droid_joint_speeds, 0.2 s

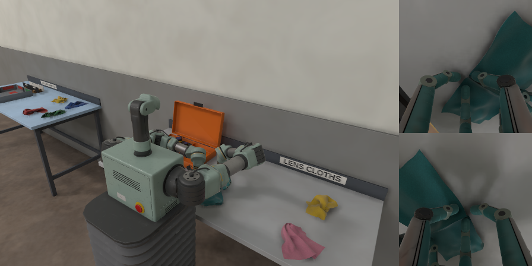R joints 91 15 -116 84 -106 75 -28, 524 -63 14, -1 1 -100, -27 -96 0, 25, tips 0 -23 144, 16 10 143, -17 10 143. L joints 75 18 -94 106 -139 102 72, 426 22 13, 1 -1 -100, 97 26 1, 24, tips 0 22 144, 17 -10 143, -16 -9 143. Torso joints 375. Base. Camera -569 -685 966, 74 52 -43, 58 -81 1

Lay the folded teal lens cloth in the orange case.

[0.00, 0.00, 0.00, 0.02, -0.01, 0.00, 0.02, 0.73, 0.000, -0.015, 0.008, 0.003, 0.000, 0.007, -0.002, 0.000, 0.007, 0.00, -0.02, 0.00, -0.03, 0.00, -0.01, -0.01, 0.72, 0.000, 0.005, 0.001, 0.009, -0.006, 0.004, -0.010, -0.007, 0.004, 0.000, 0.000, 0.000, 0.00]
